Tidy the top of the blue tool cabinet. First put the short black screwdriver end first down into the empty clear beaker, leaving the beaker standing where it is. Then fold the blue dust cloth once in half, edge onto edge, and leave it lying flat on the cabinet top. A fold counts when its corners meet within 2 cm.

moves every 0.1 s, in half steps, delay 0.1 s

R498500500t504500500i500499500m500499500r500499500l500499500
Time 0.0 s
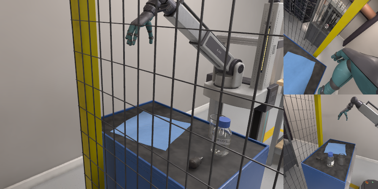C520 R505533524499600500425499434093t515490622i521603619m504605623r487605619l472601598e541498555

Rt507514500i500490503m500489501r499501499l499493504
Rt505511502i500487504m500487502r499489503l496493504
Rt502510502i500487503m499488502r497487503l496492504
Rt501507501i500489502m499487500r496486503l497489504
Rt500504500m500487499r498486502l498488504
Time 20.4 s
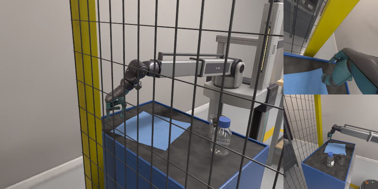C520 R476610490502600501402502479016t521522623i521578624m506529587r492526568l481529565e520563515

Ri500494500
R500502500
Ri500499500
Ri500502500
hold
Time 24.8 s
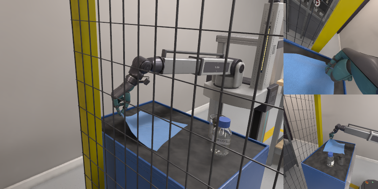C520 R483605496502600501410502457000t523545619i522560622m506530587r492526568l481529565e524561524

R518462526500476498500
R508480514
R500494506500496500500
hold
hold
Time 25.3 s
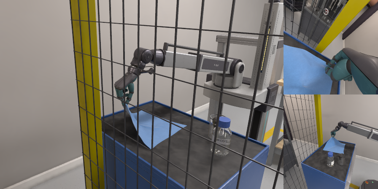C520 R486598501501600501417502445000t523545619i522560622m506530587r492526568l481529565e526553533

hold
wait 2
R502492510500494498500
R506486522500486498500
R511478540500474500500
R517476550500466500500
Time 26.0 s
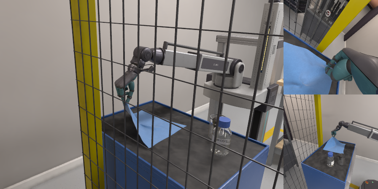C520 R487597504502600501421503439000t523545619i522560622m506530587r492526568l481529565e526552536

R521484556500464500500
R527496556500464500500
R527510556500464500500
R525522554500464498500
R523534550500464498500
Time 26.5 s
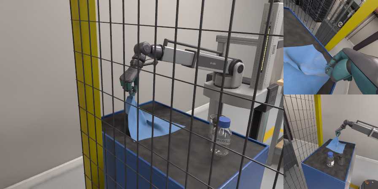C520 R494595518501600502444502417000t523545619i522560622m506530587r492526568l481529565e527550552

R521540548500462498500
R519546544500462500500
R515548542500464500500
R513552538500464498500
R512552532500464498500
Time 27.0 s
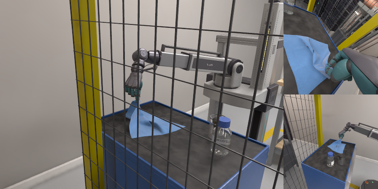C520 R499607530500600502475502403000t523545619i522560622m506530587r492526568l481529565e525560565

R508546524500472498500
R506532516500480500500
R502518508
R500506504500496500500
hold
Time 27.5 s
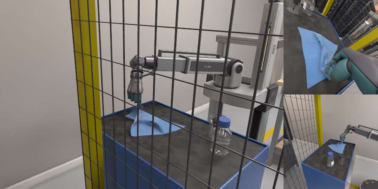C520 R501615535500600502494502400000t523545619i522560622m506530587r492526568l481529565e522568571

hold
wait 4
Rt498486503i499507501
Rt499480503
Rt499480503
Ri500507501
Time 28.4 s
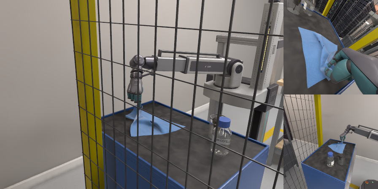C520 R501615535500600502494502400000t522536621i521563622m506530587r492526568l481529565e522568571

hold
hold
hold
hold
hold
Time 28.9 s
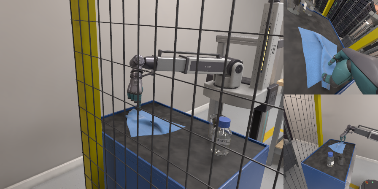C520 R501615535500600502494502400011t522524622i521570623m506530587r492526568l481529565e522568571

hold
R498492496
R498482488500502500500
R496476470500508500500
R495476448500514500500
R493484424502520498500
R491492406500524500500
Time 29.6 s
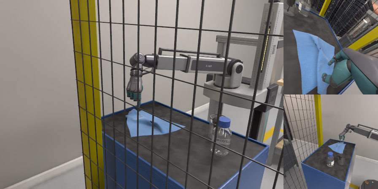C520 R501611529500600502489502401011t522524622i521570623m506530587r492526568l481529565e522564566

R489496396500526500500
R489498394500526500500
R489498394500528502500
R491498394498528502500
R491498400498526502500
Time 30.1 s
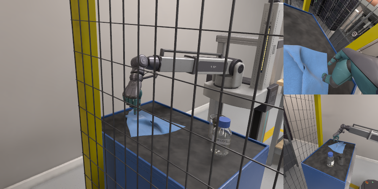C520 R498610503501600503466503406011t522524622i521570623m506530587r492526568l481529565e524563542

R491498410500522500500
R493500432500518500500
R495500456498512502500
R496500480498506502500
R498500494
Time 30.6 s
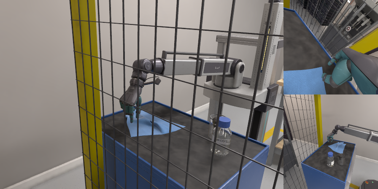C520 R496609483501600502450503414011t522524622i521570623m506530587r492526568l481529565e525562523

hold
hold
R500510502500502500500
R502522502500504500500
R504540502500508500500
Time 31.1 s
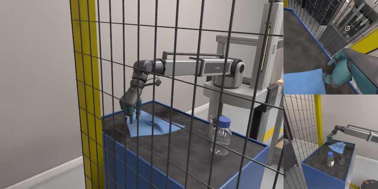C520 R496611482501600502448502414011t522524622i521570623m506530587r492526568l481529565e526563522

R504552500500510500500
R502556500500510500500
R500552502500508500500
R500538502
R500526502
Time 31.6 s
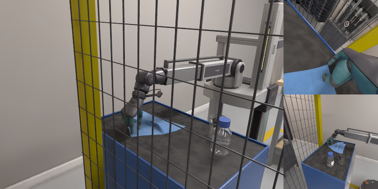C520 R497623482501600502442502418011t522524622i521570623m506530587r492526568l481529565e528574522

R498514500
R498508500
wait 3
R498506502
hold
hold
R498506500t499515501i501494500
Rt500521496i501487498
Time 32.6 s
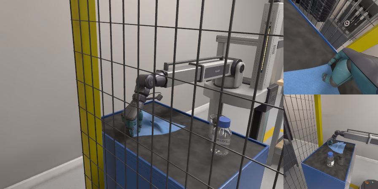C520 R497626482501600501442502418010t522524622i521570623m506530587r492526568l481529565e528577522

Rt501523495
Rt502518494i499487497
Ri499489496
hold
Ri499491497
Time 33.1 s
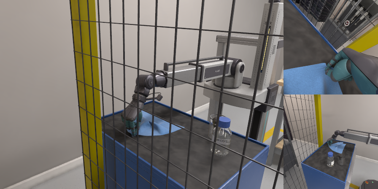C520 R497626482501600501442502418000t522544620i522559622m506530587r492526568l481529565e528577522

Ri499488496
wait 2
R506496496
R514488492
R526476494500504500500
R536468506500508500500
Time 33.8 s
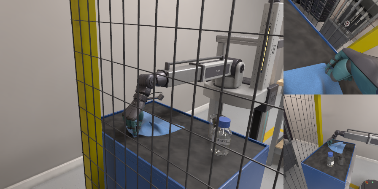C520 R499625481501600502442502419000t522544620i522559622m506530587r492526568l481529565e530576521

R546464527500516500500
R551466551500522500500
R553466561500524500500
R555464561500526498500
R555456553502526498500
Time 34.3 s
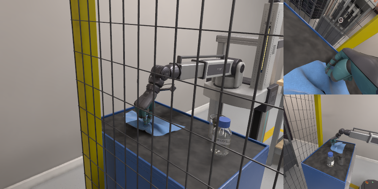C520 R512616491501600501429501430000t522544620i522559622m506530587r492526568l481529565e545569528

R553446543502526500500
R546436531502526500500
R540430521500526498500
R528438512500522498500
R516452506502516500500
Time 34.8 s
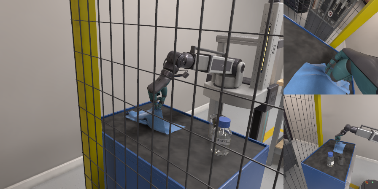C520 R525600500502600500414501448000t522544620i522559622m506530587r492526568l481529565e561557535

R506474502502508500500
hold
hold
hold
hold
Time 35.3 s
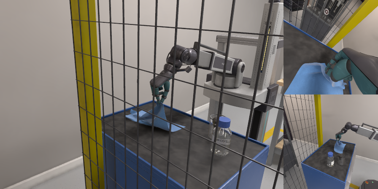C520 R526595500502600501412502453000t522544620i522559622m506530587r492526568l481529565e565552534

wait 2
R496506494
R496512484500502500500
R496520476500508500500
R496528472500516500500
R500536476500524500500
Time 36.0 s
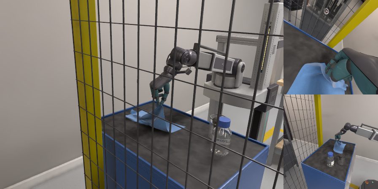C520 R526598498502600501411502455000t522544620i522559622m506530587r492526568l481529565e564553531

R508538482500528500500
R510532492500526500500
R510522496500518500500
R506512500500510500500
hold
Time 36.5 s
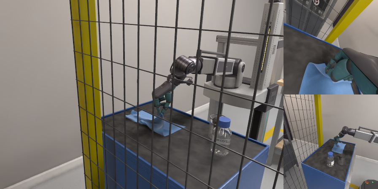C520 R528606493502600500403502474000t522544620i522559622m506530587r492526568l482529565e568560523

R498500502
hold
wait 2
R504494506
R510486512500502500500
R522482522500510500500
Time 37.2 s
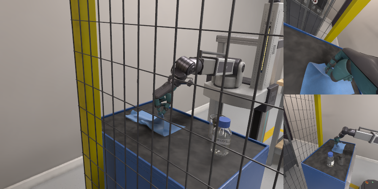C520 R528606494502600500403502476000t522544620i522559622m506530587r492526568l482529565e569560523

R532484528500518500500
R540500525500528498500
R540516519500532498500
R532524510502528500500
R522524506502520500500
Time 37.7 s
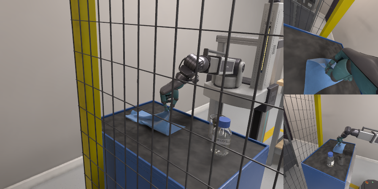C520 R537605499502600499400502494000t522544620i522559622m506530587r492526568l481529565e578559525

R510514502
R502504502500504500500
hold
hold
hold
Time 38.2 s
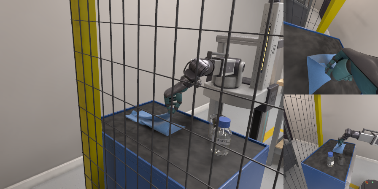C520 R541608500501600500400501503000t523544620i522558622m506530587r492526568l482529565e581562523

R506508500
R514516498500502498500
R524526496500512498500
R530532496500520500500
R528532496500520500500
R518524496500518500500
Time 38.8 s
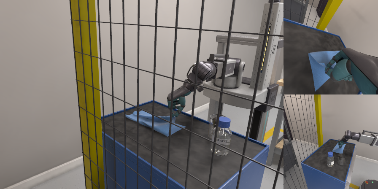C520 R545613499502600499401502511000t523544620i522558622m506530587r492526568l482529565e585566521

hold
R500504500
hold
hold
hold
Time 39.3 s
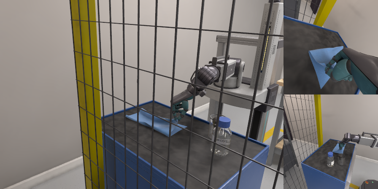C520 R548616499502600499402502519000t523544620i522558622m506530587r492526568l482529565e588569519

R496498500500502500500
R500496502500506500500
R504494504500512500500
R508492506500520498500
R508492506500526498500
R508496506502522500500
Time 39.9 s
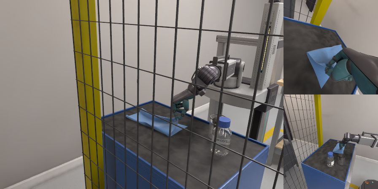C520 R549615499502600499404502527000t523544620i522558622m506530587r492526568l482529565e588568517

R506498504502516500500
R504500502
R500500502500504500500
hold
hold
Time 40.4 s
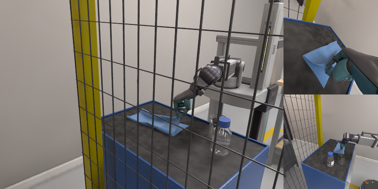C520 R551614500502600499408502539000t523544620i522558622m506530587r492526568l482529565e589567515

hold
hold
Rt499485503i499507502
hold
hold
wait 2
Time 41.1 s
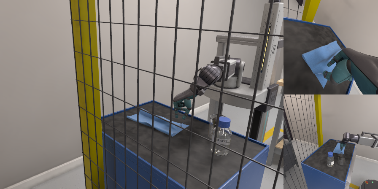C520 R551614500502600499408502539002t522531623i522565623m506530587r492526568l482529565e589567515

hold
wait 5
R496490500500496500500
R496480500500490500500
R496480498500478498500
R496484496500468498500
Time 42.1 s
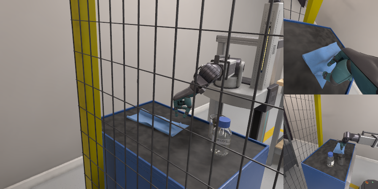C520 R551612500502600499406502535003t522529623i521565623m506530587r492526568l482529565e589566515

R496488496498462500500
R496490498498462500500
R496492498500468500500
R496492498500474500500
hold
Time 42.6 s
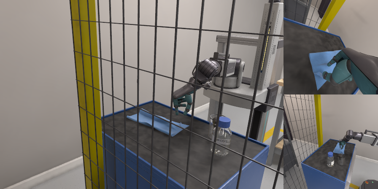C520 R551609499502600500400502504003t522529623i521565623m506530587r492526568l482529565e589563522

hold
hold
R500512504
R504526506
R506542508
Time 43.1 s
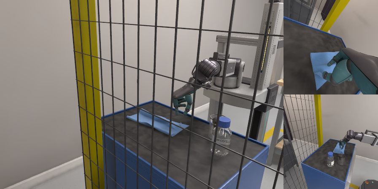C520 R551610499502600500400502501003t522529623i521565623m506530587r492526568l482529565e590563524

R504552508
R502554508
R500548504500498500500
R498532502
R498520500
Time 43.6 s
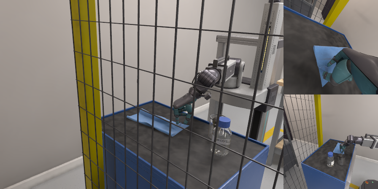C520 R552623501502600500400502500003t522529623i521565623m506530587r492526568l482529565e591573526

hold
hold
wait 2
Rt500508500i500495499
Rt501523494i500488498
Ri500488497
